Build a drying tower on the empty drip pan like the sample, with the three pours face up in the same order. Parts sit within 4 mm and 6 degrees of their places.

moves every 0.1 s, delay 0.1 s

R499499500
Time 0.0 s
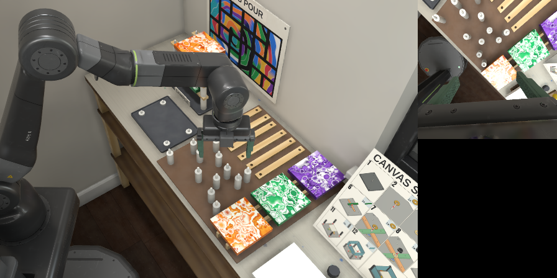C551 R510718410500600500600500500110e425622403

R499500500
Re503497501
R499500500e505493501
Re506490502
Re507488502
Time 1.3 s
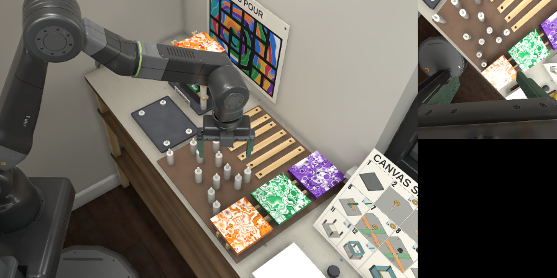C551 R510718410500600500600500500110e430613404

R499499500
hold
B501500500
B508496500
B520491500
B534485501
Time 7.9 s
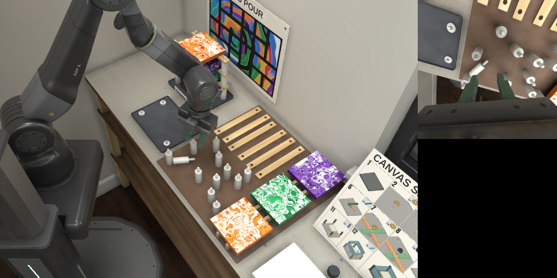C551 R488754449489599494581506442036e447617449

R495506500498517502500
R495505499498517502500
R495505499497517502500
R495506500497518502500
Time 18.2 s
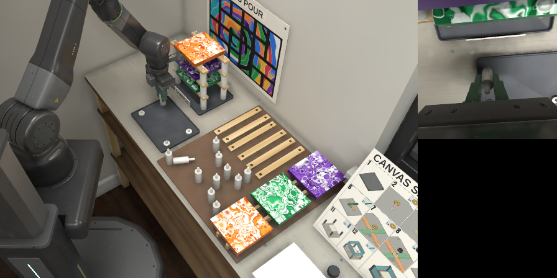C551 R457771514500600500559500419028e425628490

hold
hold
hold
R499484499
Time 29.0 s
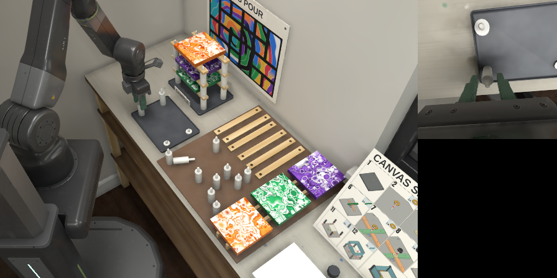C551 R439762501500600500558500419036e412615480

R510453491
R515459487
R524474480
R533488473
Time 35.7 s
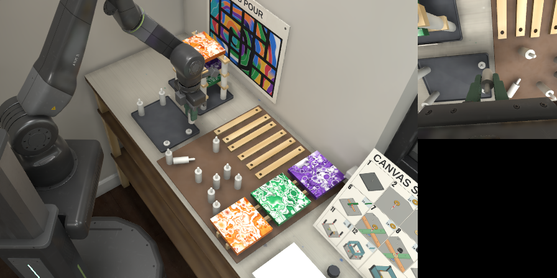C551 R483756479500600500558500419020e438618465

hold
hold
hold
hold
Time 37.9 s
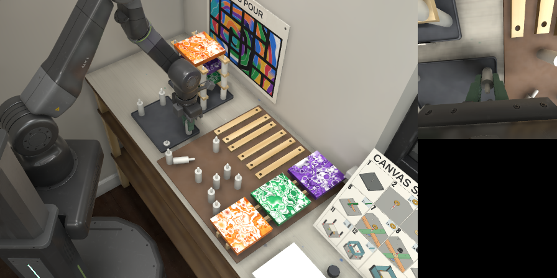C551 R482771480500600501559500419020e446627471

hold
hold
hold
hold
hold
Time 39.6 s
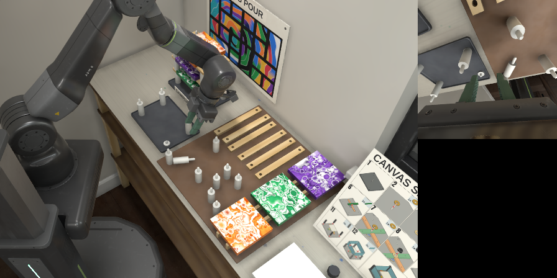C551 R485759464456589490532505405035e457631460

R506511476495509514500
R506511476495508513500
R506510477495508512500
R505508479495508511500
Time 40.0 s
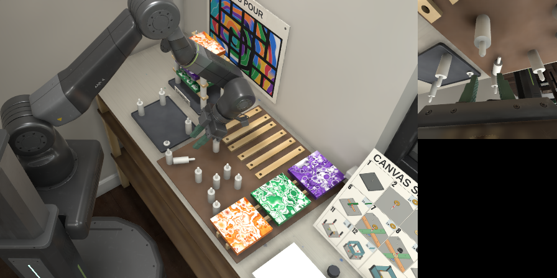C551 R488764454437577491518503402035e470643455

R503505485496506509500
R502503491498503505500
R501501496499501502500
hold
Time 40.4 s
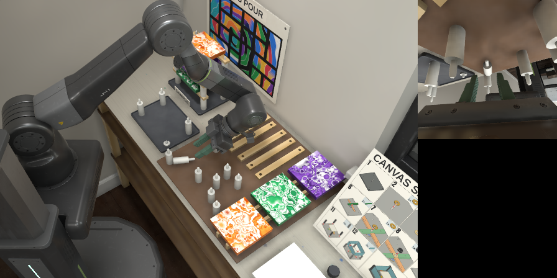C551 R490765449430571492512500401035e474649452

R499500500
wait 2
R499499500
R495503500
R488511499
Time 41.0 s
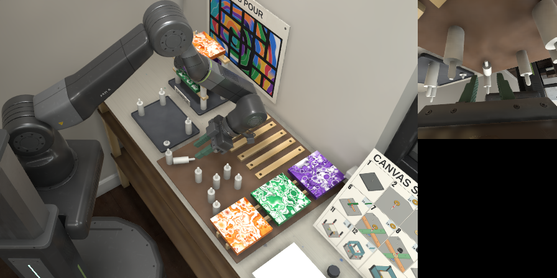C551 R489766449430571492512500401035e474650452

R483517498
R480519498
R481517498
R486513498
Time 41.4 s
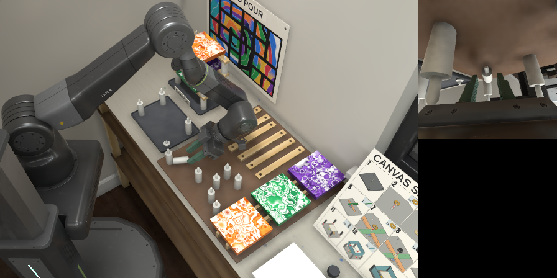C551 R481774449430571492512500401035e475652454

R491507499
hold
hold
hold
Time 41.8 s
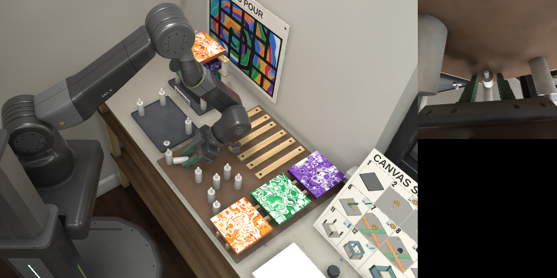C551 R479776449430571492512500401035e475653454

R500500499500500500465
hold
hold
R499499500
hold
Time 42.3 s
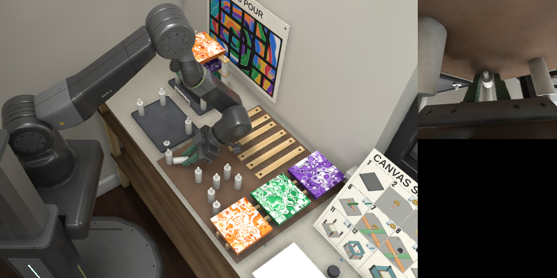C551 R479776448430571492512500401020e475653454

hold
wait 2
R503485500499502498500
R506473501497504495500
R506474501495506491500
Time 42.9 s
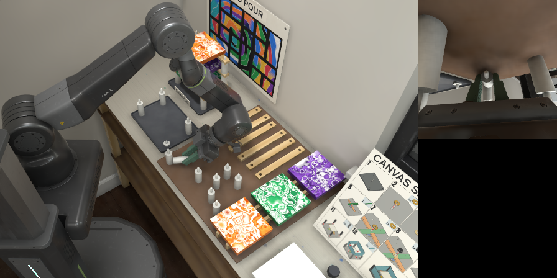C551 R480772449431572492510499401020e473647453

R504482500493508489500
R504486500492510487500
R503488500491510486500
R502489500491509486500
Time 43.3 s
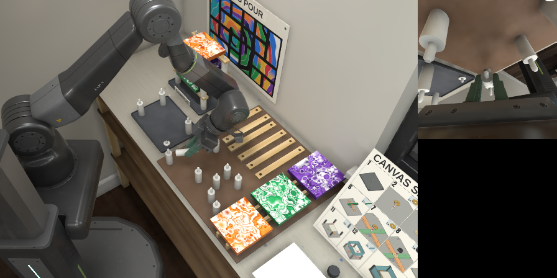C551 R483764449444582492496487401020e465635452

R501490501492509486500
R499491502492510486500
R498491504492510486500
R495492506492510487500
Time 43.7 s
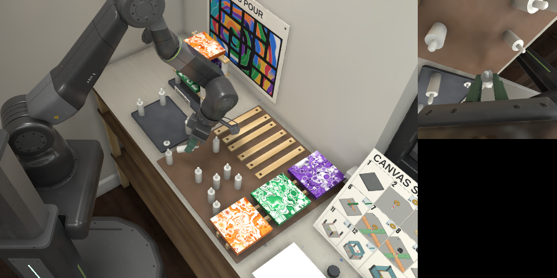C551 R483760449461591488477477405020e456626453

R493494507492510487500
R491495508492509486500
R489495509492509486500
R488495510492510486500
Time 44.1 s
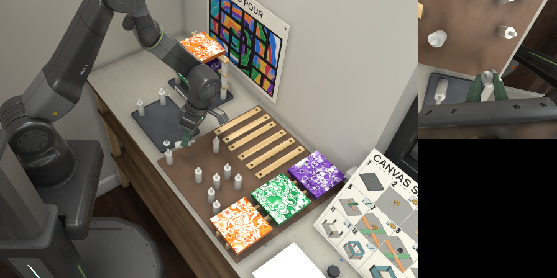C551 R480757453478596480459473413020e446620458

R488496510492510486500
R488496510492510487500
R488495509492510487500
R488495509491510486500
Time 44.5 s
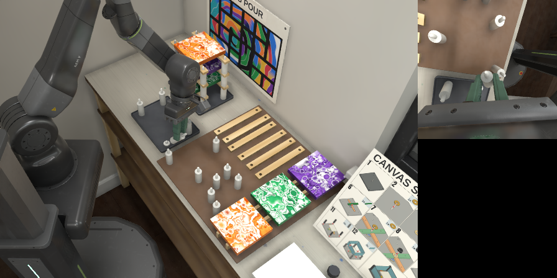C551 R475756457495595470441473424020e438617464

R488495509492510486500
R488496509492510486500
R489497508492511486500
R490499507492511486500
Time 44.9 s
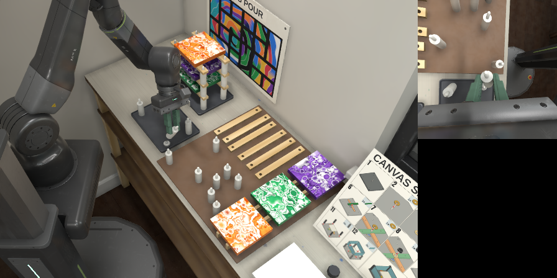C551 R470754461509590458425478438020e431617472

R491500506492510487500
R491500506492510487500
R491501506492510486500
R492502505492509486500
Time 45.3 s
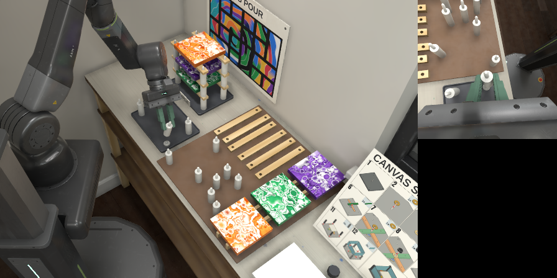C551 R467754465519581445413489452020e427622482

R493502504493509488500
R495501503495507491500
R496501502497504495500
R497500500498502498500
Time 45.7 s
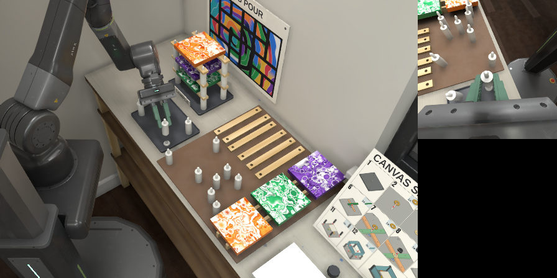C551 R464755467525572435407499463020e425627489

hold
hold
hold
R500512499
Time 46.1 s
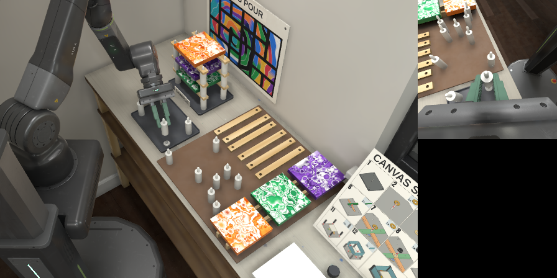C551 R464755467525571434407499464020e425627489

R500524499
R499525499
R499520499
R499515499
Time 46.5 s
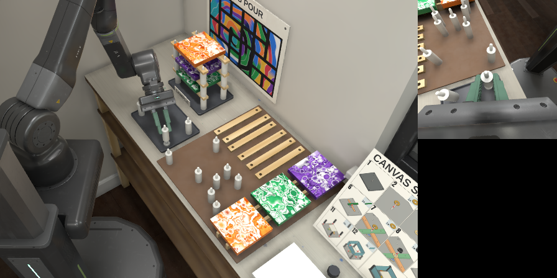C551 R464765467525570434407499464020e429636495

R499511499
R499506499
hold
hold
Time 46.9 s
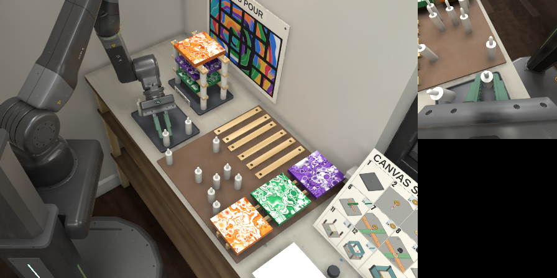C551 R464768467525571434407500464020e430638496

R499501499
R499502499
hold
R499503499
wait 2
R499503499501500500511
hold
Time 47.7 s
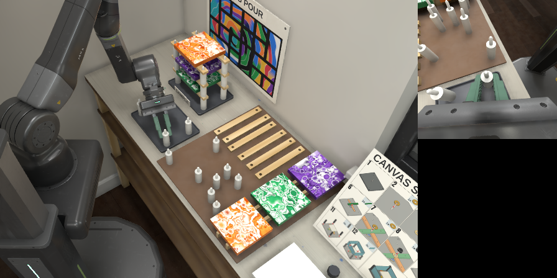C551 R464768467526570434407500464020e430639497

hold
hold
hold
hold
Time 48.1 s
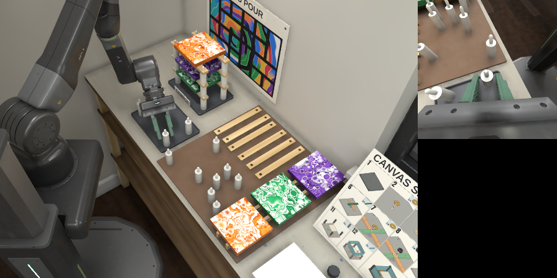C551 R464769467525571434407500464031e430639497

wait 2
R499483499
R500467499500499501500
R502460499501494503500
R505462499502488506500
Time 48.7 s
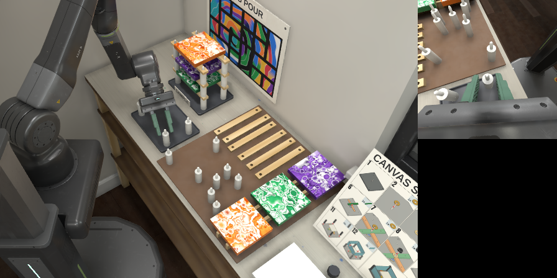C551 R464760467526571435407499462031e426629490

R509467498502485507500
R513474497502484507500
R519485495502484508500
R524494494502485508500
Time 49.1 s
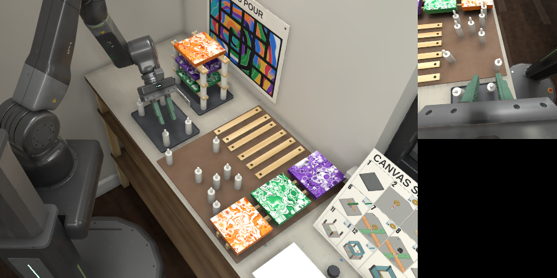C551 R469747466532577444419491442031e424617477

R529502493502485507500
R531506492502484507500
R532508492503484508500
R532508492503484508500
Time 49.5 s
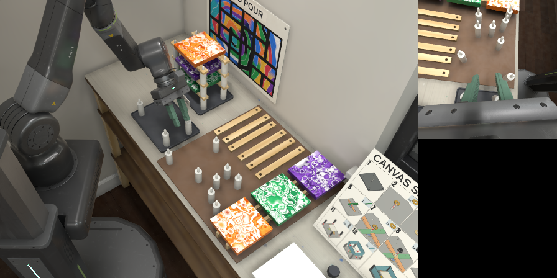C551 R483749463534582454437484424031e433617470

R532508492502484507500
R532508492502484507500
R532507492503484507500
R531507492503485507500
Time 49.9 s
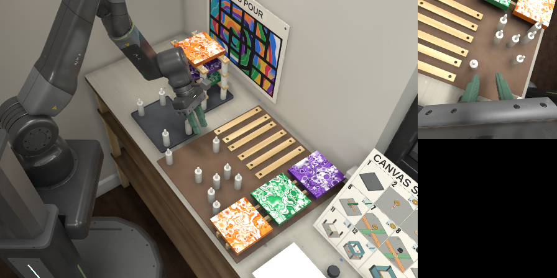C551 R497753460533588466459481411031e442620463

R531507492502485507500
R531508492502484508500
R531508492503484508500
R531507492503484507500
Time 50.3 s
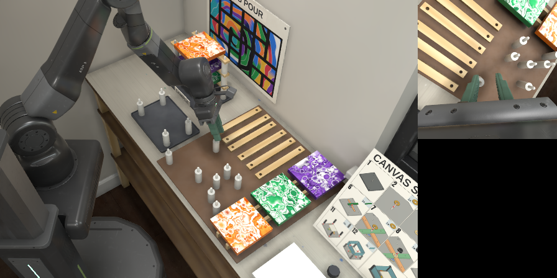C551 R512756456529593477483481403031e451624457

R530507492502484507500
R530507492502484508500
R531507492502483508500
R531506492502483508500
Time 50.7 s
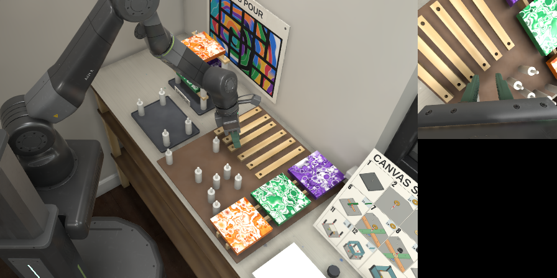C551 R526760453522597487509485402031e460630452

R530506492502484508500
R530506491502484507500
R530505491502484507500
R530505491502484508500
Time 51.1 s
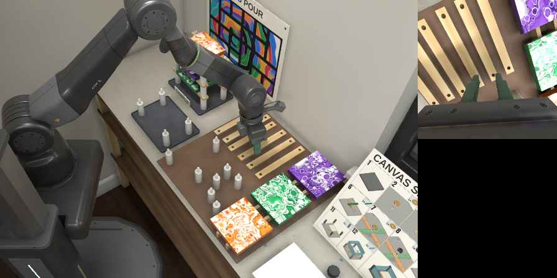C551 R540763449513599494534490407031e469639448

R529505491502485507500
R527504492502486506500
R520502494502489505500
R512501496501493503500
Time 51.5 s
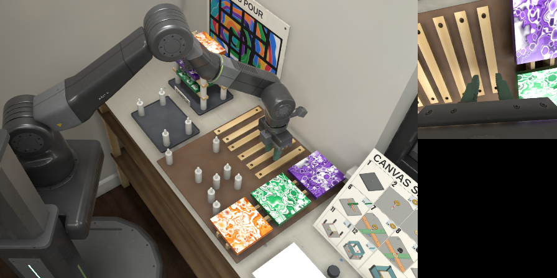C551 R552765446502600499555498416031e478651444

R505500498500496501500
hold
hold
hold
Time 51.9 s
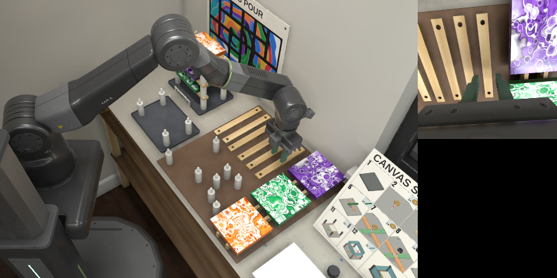C551 R555765445500600500559500419031e479653443

R503514503
R506528505
R504530504
R500522501
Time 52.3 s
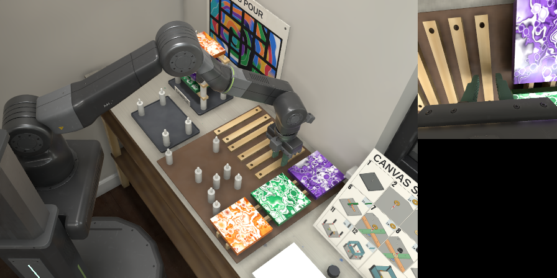C551 R557775446500600500559500419031e482660445

R498511500
R499503500
hold
hold
R499499500500500500469
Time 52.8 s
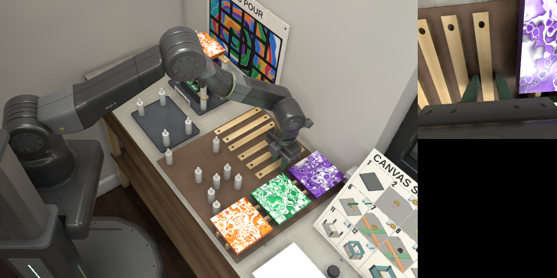C551 R557778446500600500559500419031e483662445

hold
hold
hold
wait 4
R499489500
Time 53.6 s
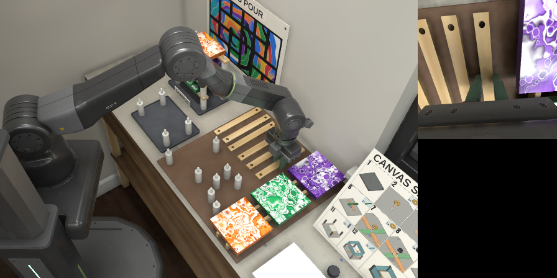C551 R557778446500600500559500419021e483662445

R499478500
R499471500
R499471500
R499476500
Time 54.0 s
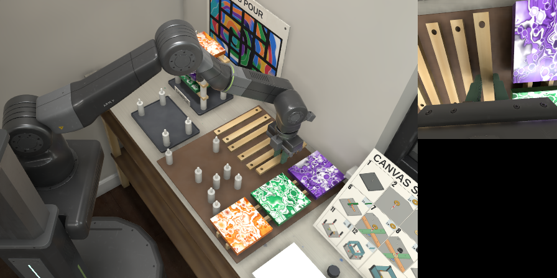C551 R557767446500600500559500419021e480655444

R499484500
R499492500
hold
hold
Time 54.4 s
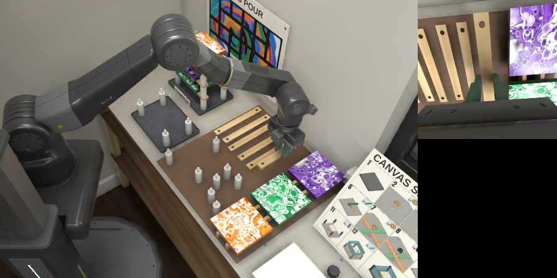C551 R557763446500600500559500419021e479653444

R486495497500495500500
R472490495500489500500
R463486495500485500500
R459487496500483500500
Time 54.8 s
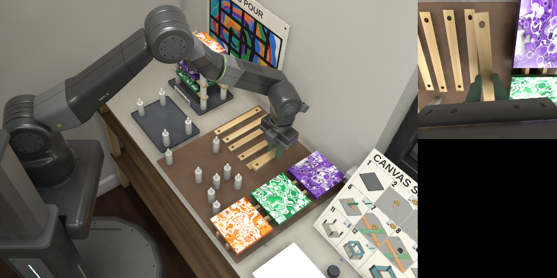C551 R547760445500600500570500428021e473643443

R458488498500482501500
R457488501500482501500
R457490504500482500500
R457491506500482500500
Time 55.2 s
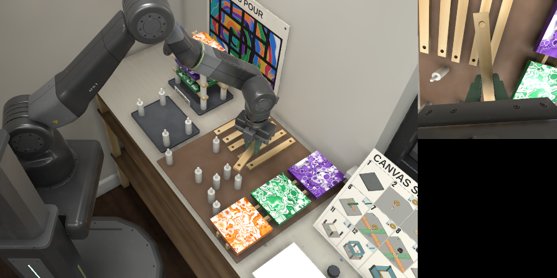C551 R528755445500600500587500450021e463630443

R458493509500482501500
R458494511500482501500
R458495514500481500500
R458496517500482500500
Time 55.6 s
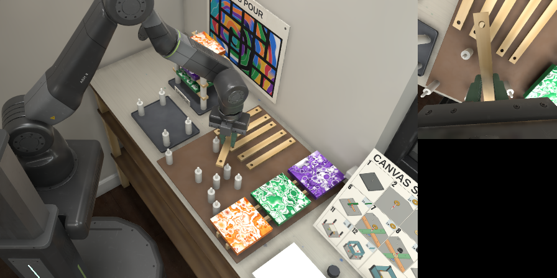C551 R510752450500600500597500477021e452620446

R459497520500482500500
R460498522500482500500
R461499524500482500500
R463500526500482501500
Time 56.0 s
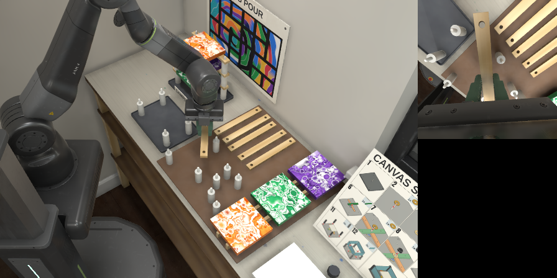C551 R492752459501600500600499505021e442615452

R466500527500482501500
R468501529500482500500
R470501531500482500500
R472502533500482500500
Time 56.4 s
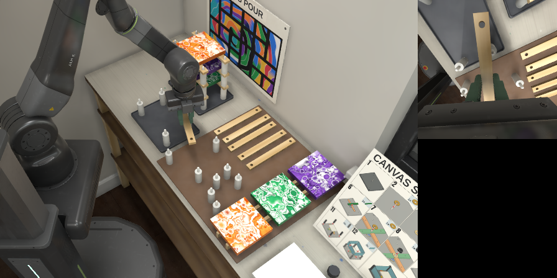C551 R478752472500600499595500532021e434613459

R474502535501482500500
R476503535501483501500
R482503528500487501500
R488502520500491500500
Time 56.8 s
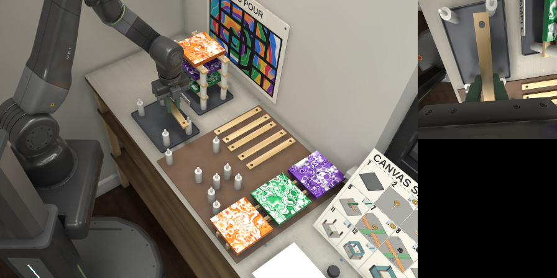C551 R468754487500600499584501554021e428614468

R494500511501495500500
hold
hold
hold
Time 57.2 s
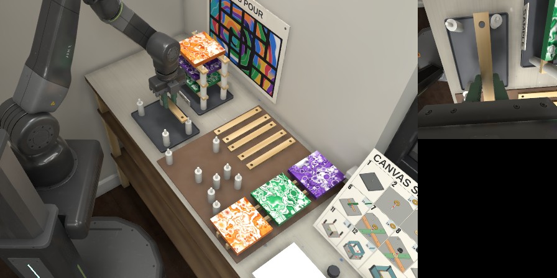C551 R467754490500600500581500558021e427614469

R505501508
R510504515
R509508514
R505511509
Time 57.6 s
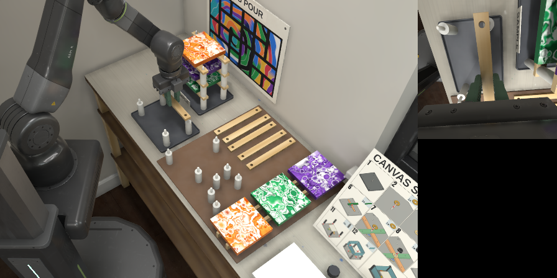C551 R470756494500600500581501558021e429617472

R502514504500500499500
R500514501
R499513499
R499511499
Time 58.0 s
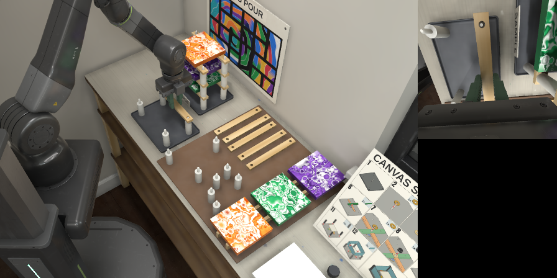C551 R471762496500600500581500558021e432621476

R499506499
hold
R499500499
hold
R499500499500500500510
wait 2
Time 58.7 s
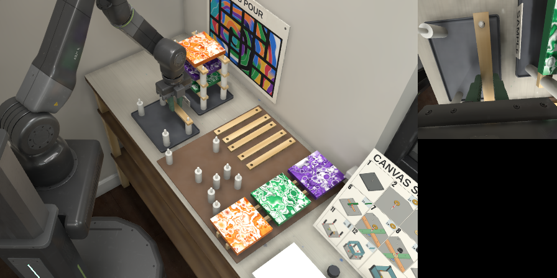C551 R471764496500600500581500558021e433623477

hold
hold
hold
R500485499
